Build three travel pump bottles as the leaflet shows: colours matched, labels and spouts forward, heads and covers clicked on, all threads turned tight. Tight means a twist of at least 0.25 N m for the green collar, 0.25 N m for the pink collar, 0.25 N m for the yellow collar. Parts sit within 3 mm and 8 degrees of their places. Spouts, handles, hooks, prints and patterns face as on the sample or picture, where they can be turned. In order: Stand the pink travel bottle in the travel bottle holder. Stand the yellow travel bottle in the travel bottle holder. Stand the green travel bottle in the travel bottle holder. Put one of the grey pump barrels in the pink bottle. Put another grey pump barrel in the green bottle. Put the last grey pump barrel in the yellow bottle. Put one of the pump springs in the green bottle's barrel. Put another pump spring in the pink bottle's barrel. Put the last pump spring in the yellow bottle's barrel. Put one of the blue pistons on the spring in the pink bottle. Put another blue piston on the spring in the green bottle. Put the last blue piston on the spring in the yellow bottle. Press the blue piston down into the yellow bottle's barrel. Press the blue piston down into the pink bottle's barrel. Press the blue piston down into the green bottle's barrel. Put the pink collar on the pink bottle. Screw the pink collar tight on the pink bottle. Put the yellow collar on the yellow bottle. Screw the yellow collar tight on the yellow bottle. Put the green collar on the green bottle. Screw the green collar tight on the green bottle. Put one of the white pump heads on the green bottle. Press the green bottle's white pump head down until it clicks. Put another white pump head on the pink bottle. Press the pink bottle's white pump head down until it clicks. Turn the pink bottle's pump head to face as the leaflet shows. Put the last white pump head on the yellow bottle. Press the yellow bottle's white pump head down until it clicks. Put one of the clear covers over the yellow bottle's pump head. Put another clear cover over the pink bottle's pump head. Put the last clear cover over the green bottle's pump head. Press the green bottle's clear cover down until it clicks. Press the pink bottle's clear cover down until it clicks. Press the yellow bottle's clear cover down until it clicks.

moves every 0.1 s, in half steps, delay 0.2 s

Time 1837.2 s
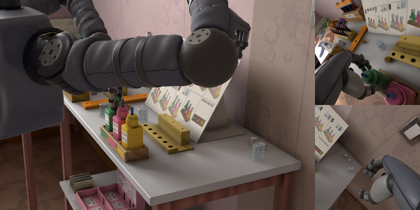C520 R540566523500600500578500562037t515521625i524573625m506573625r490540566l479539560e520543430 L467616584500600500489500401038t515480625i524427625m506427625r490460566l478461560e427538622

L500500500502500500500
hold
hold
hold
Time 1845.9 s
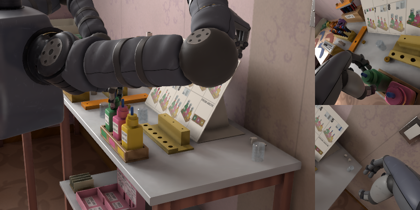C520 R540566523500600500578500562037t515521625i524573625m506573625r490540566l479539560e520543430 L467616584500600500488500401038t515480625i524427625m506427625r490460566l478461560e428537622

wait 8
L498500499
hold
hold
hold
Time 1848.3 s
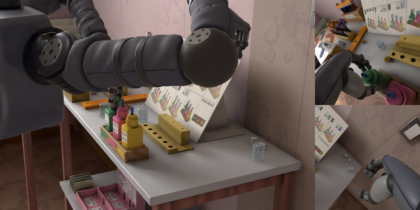C520 R540566523500600500578500562037t515521625i524573625m506573625r490540566l479539560e520543430 L467616584500600500488500401038t515480625i524427625m506427625r490460566l478461560e428537622

hold
hold
hold
hold
L500498500500498500500
hold
L500500500
hold
hold
L500500500
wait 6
L498500500
hold
hold
hold
hold
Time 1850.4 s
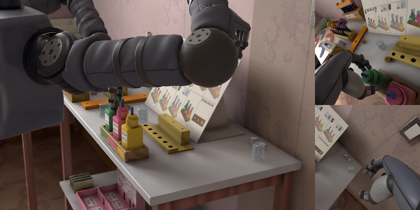C520 R540566523500600500578500562037t515521625i524573625m506573625r490540566l479539560e520543430 L467616584500600500489500401038t515480625i524427625m506427625r490460566l478461560e428537622

hold
hold
hold
L500500498
L500500498500502500500
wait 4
L500498502500498500500
hold
hold
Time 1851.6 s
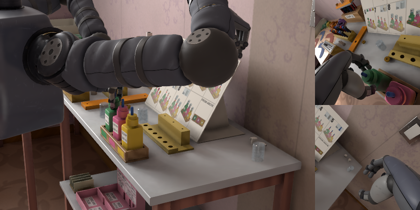C520 R540566523500600500578500562037t515521625i524573625m506573625r490540566l479539560e520543430 L467616584500600500488500401038t515480625i524427625m506427625r490460566l478461560e428537622

hold
hold
hold
L498502500
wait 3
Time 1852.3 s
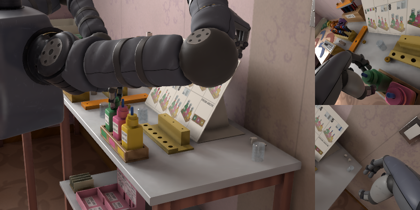C520 R540566523500600500578500562037t515521625i524573625m506573625r490540566l479539560e520543430 L467616584500600500489500401038t515480625i524427625m506427625r490460566l478461560e428537622

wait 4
L502498500
hold
L500500498
hold
hold
hold
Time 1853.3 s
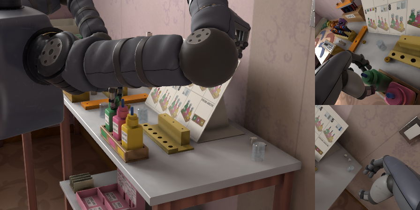C520 R540566523500600500578500562037t515521625i524573625m506573625r490540566l479539560e520543430 L467616584500600500489500401038t515480625i524427625m506427625r490460566l478461560e428537622

hold
hold
hold
L498500500
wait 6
L502500501500502500500
hold
hold
hold
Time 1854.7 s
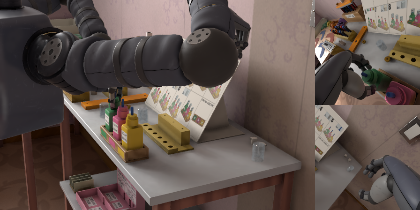C520 R540566523500600500578500562037t515521625i524573625m506573625r490540566l479539560e520543430 L467616584500600500488500401038t515480625i524427625m506427625r490460566l478461560e428538622

hold
hold
L498498499500498500500
hold
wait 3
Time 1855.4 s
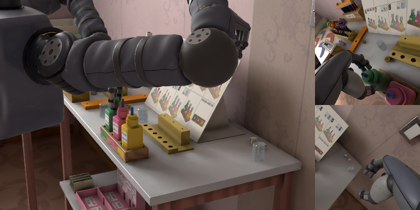C520 R540566523500600500578500562037t515521625i524573625m506573625r490540566l479539560e520543430 L467616584500600500489500401038t515480625i524427625m506427625r490460566l478461560e428537622

hold
hold
L500502500
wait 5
L500498502
hold
hold
hold
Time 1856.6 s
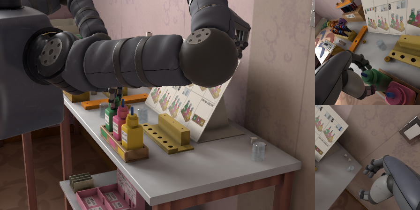C520 R540566523500600500578500562037t515521625i524573625m506573625r490540566l479539560e520543430 L467616584500600500489500401038t515480625i524427625m506427625r490460566l478461560e428538622

hold
hold
hold
L500500498
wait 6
L498500500500502500500
hold
L500500502
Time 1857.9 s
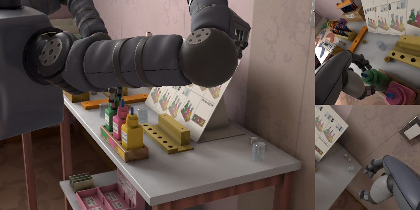C520 R540566523500600500578500562037t515521625i524573625m506573625r490540566l479539560e520543430 L467616584500600500489500401038t515480625i524427625m506427625r490460566l478461560e428538622

hold
L500500500
hold
hold
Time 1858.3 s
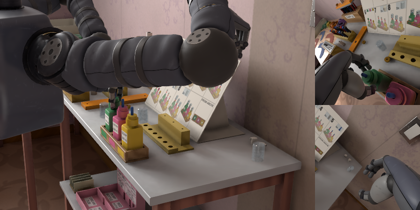C520 R540566523500600500578500562037t515521625i524573625m506573625r490540566l479539560e520543430 L467616584500600500488500401038t515480625i524427625m506427625r490460566l478461560e428537622

hold
hold
L500500500500498500500
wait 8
L500500500500500498500
hold
hold
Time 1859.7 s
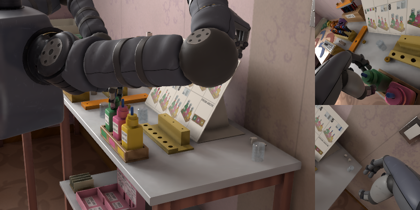C520 R540566523500600500578500562037t515521625i524573625m506573625r490540566l479539560e520543430 L467616584500600500489500401038t515480625i524427625m506427625r490460566l478461560e428538622

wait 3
L498500499
L498500499500500502500
hold
hold
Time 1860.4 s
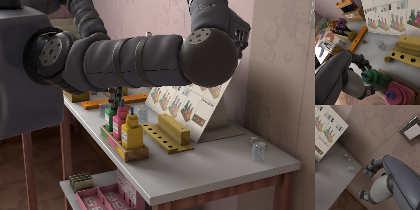C520 R540566523500600500578500562037t515521625i524573625m506573625r490540566l479539560e520543430 L467616584501600500489500401038t515480625i524427625m506427625r490460566l478461560e428538622

hold
hold
L500498502
hold
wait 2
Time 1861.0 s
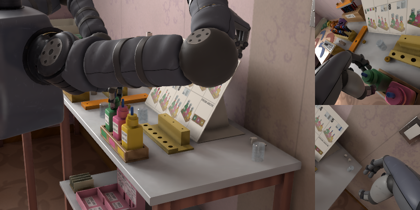C520 R540566523500600500578500562037t515521625i524573625m506573625r490540566l479539560e520543430 L467616584500600500489500401038t515480625i524427625m506427625r490460566l478461560e428538622

hold
L500500500
hold
hold
L500502500
hold
L500500500
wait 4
L498500500500502498500
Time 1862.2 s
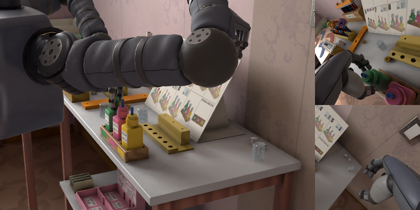C520 R540566523500600500578500562037t515521625i524573625m506573625r490540566l479539560e520543430 L467616584500600500489500401038t515480625i524427625m506427625r490460566l478461560e428538622

L498498500
hold
hold
hold
hold
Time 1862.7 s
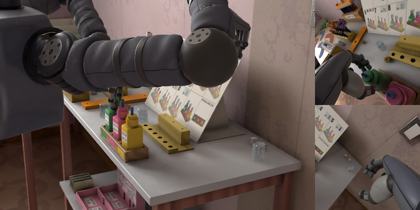C520 R540566523500600500578500562037t515521625i524573625m506573625r490540566l479539560e520543430 L467616584501600500488500401038t515480625i524427625m506427625r490460566l478461560e427538622

hold
L500502500500498502500
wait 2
L500500498
hold
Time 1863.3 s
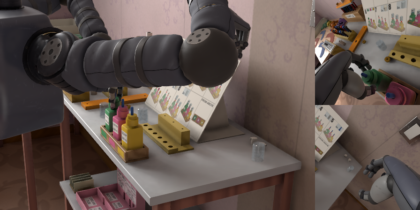C520 R540566523500600500578500562037t515521625i524573625m506573625r490540566l479539560e520543430 L467616584500600500489500401038t515480625i524427625m506427625r490460566l478461560e428538622

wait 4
L500498502
hold
hold
hold
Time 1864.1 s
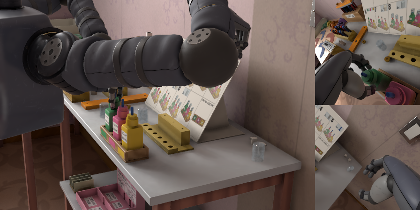C520 R540566523500600500578500562037t515521625i524573625m506573625r490540566l479539560e520543430 L467616584500600500489500401038t515480625i524427625m506427625r490460566l478461560e428538622

hold
hold
L498500500
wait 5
L500502498
hold
L500500500500502498500
hold
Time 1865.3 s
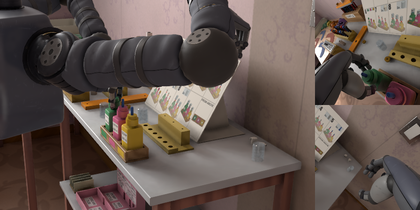C520 R540566523500600500578500562037t515521625i524573625m506573625r490540566l479539560e520543430 L467616584500600500489500401038t515480625i524427625m506427625r490460566l478461560e428538622

L500500500500500500500
hold
hold
hold
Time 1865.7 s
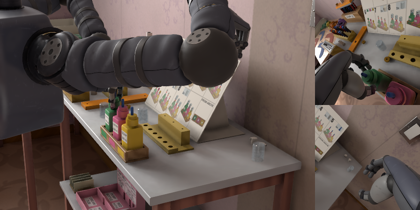C520 R540566523500600500578500562037t515521625i524573625m506573625r490540566l479539560e520543430 L467616584500600500488500401038t515480625i524427625m506427625r490460566l478461560e428538622

hold
hold
L498498500500498502500
hold
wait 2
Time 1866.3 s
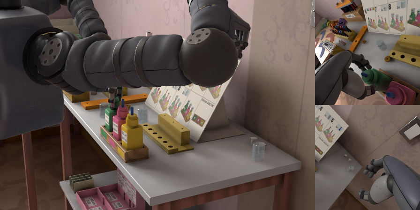C520 R540566523500600500578500562037t515521625i524573625m506573625r490540566l479539560e520543430 L467616584499600500489500401038t515480625i524427625m506427625r490460566l478461560e428538622

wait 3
L502500501501502498500
hold
L500500500500500500500
hold
hold
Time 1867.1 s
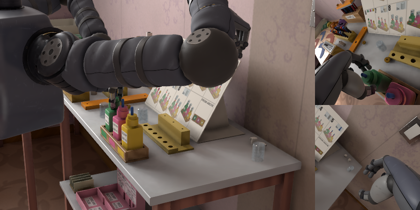C520 R540566523500600500578500562037t515521625i524573625m506573625r490540566l479539560e520543430 L467616584500600501488501401038t515480625i524427625m506427625r490460566l478461560e428538622

hold
hold
hold
L498500500
L498500500498500500500
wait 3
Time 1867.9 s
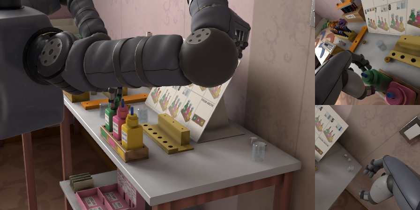C520 R540566523500600500578500562037t515521625i524573625m506573625r490540566l479539560e520543430 L467616584500600500488500401038t515480625i524427625m506427625r490460566l478461560e428538622

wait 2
L500500498501500498500
hold
L500500500500500500500
hold
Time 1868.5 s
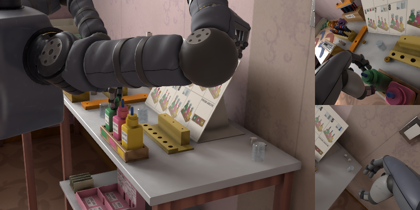C520 R540566523500600500578500562037t515521625i524573625m506573625r490540566l479539560e520543430 L467616584501600500488500401038t515480625i524427625m506427625r490460566l478461560e428538622

hold
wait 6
L498500500500500502500
hold
hold
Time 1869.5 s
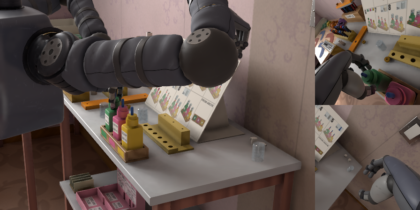C520 R540566523500600500578500562037t515521625i524573625m506573625r490540566l479539560e520543430 L467616584500600500488500401038t515480625i524427625m506427625r490460566l478461560e428538622

hold
hold
L500498502
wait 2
L502500500
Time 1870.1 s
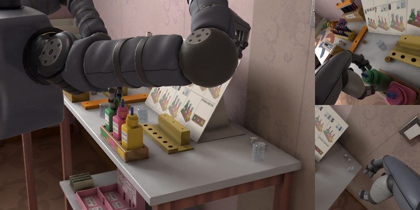C520 R540566523500600500578500562037t515521625i524573625m506573625r490540566l479539560e520543430 L467616584500600500488500401038t515480625i524427625m506427625r490460566l478461560e428538622

hold
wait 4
L498500499
L498500499500500498500
L498500499
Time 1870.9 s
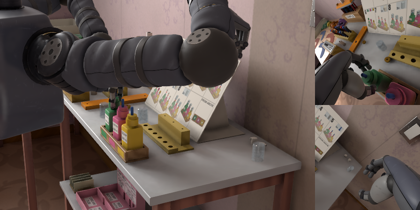C520 R540566523500600500578500562037t515521625i524573625m506573625r490540566l479539560e520543430 L467616584500600500488500401038t515480625i524427625m506427625r490460566l478461560e428538622

hold
hold
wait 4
L500500502500500502500
hold
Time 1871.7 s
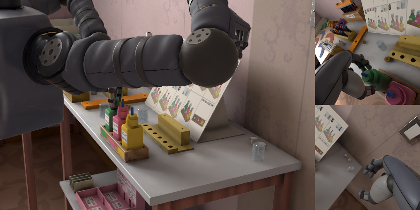C520 R540566523500600500578500562037t515521625i524573625m506573625r490540566l479539560e520543430 L467616584500600500488500401038t515480625i524427625m506427625r490460566l478461560e428538622

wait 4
L500500498
L500502498500500498500
hold
L500500500
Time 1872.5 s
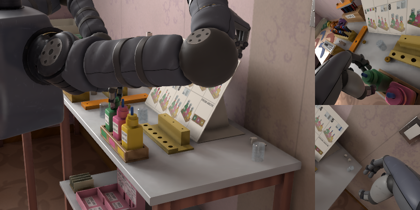C520 R540566523500600500578500562037t515521625i524573625m506573625r490540566l479539560e520543430 L467616584500600500488500401038t515480625i524427625m506427625r490460566l478461560e428538622

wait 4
L500498502
hold
hold
hold
